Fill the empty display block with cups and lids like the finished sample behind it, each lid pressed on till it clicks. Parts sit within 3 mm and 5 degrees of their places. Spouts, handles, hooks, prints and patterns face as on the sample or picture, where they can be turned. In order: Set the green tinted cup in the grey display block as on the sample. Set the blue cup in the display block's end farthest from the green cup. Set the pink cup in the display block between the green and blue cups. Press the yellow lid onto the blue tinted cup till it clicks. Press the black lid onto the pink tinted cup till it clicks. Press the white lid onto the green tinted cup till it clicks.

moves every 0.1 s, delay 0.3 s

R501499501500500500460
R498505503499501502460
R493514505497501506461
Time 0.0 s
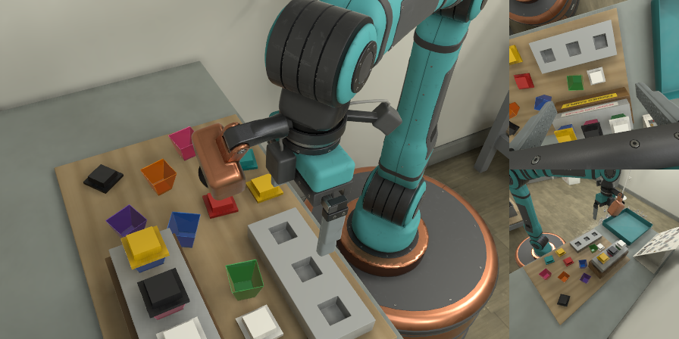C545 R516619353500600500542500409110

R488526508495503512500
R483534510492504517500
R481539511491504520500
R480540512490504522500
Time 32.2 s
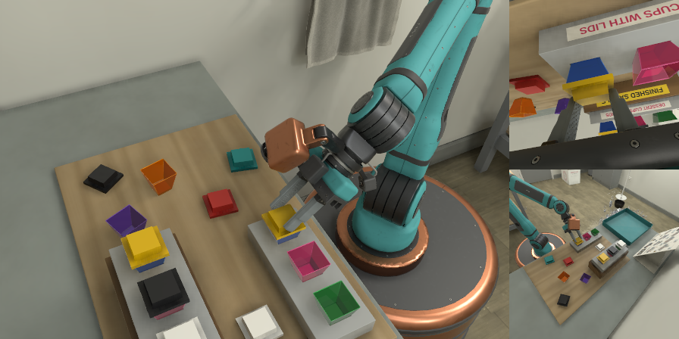C545 R513665389433567468544500410040

R501499501
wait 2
R501501500
R501504500
R500506500
R499508499
R498510499
R498510499
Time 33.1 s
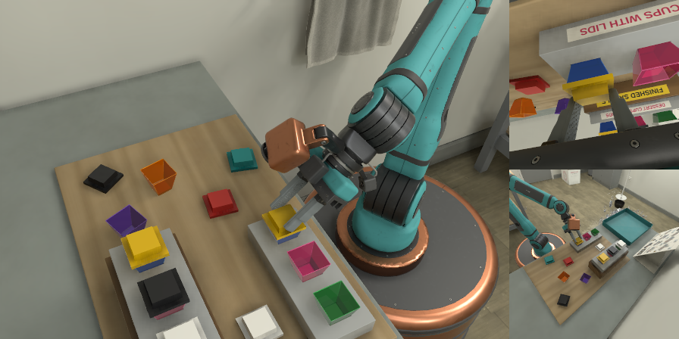C545 R513665390433567468544500410040

hold
R498509499
R500505500
R501501500
R502500501
hold
R501500501
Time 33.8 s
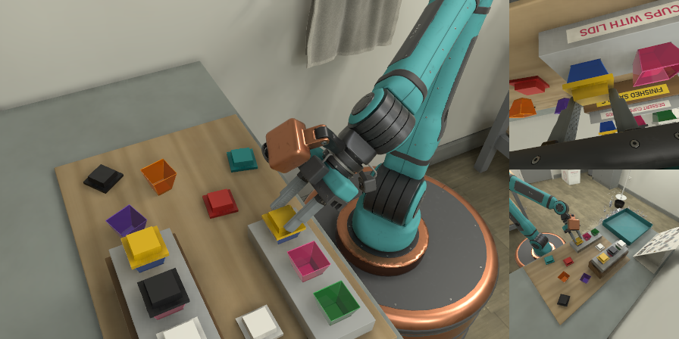C545 R513665390433566467544500410040

hold
hold
R501500500500500500529
hold
hold
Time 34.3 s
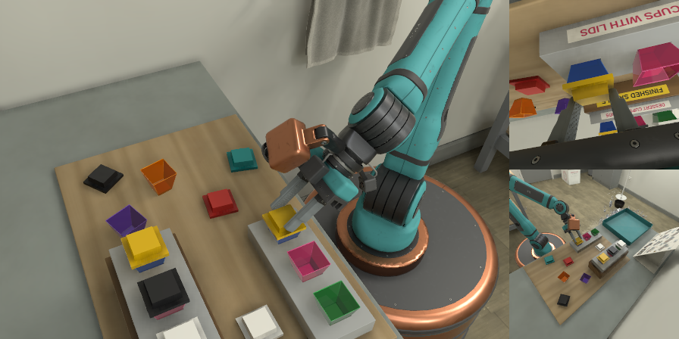C545 R513665390433567467544500410040

hold
hold
hold
R495489503
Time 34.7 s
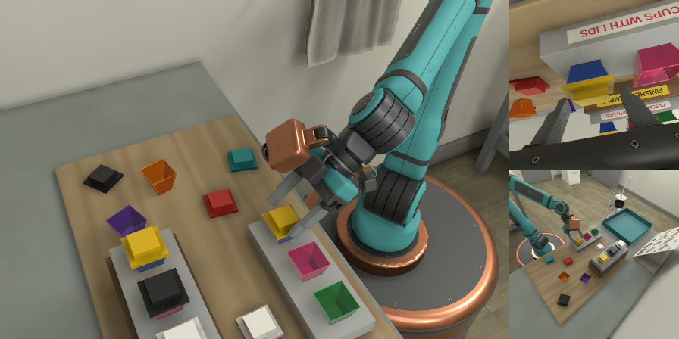C545 R513666390433567467544500410069

R487480506
R473476513500497500500
R460479518500494501500
R450486522500492501500
R445492524499490502500
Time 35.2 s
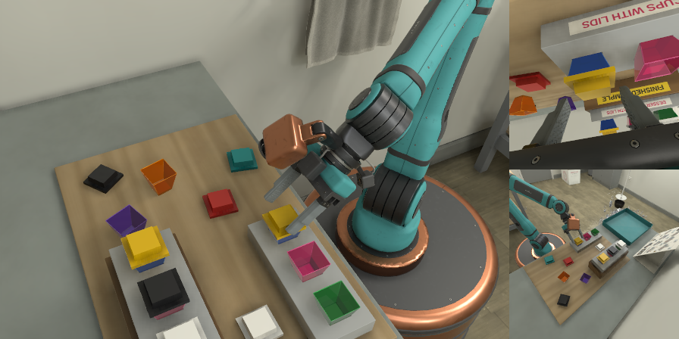C545 R511663390433567467544500410069

R442497525499490502500
R441501526499489502500
R440502526499489502500
R440502527499488503500
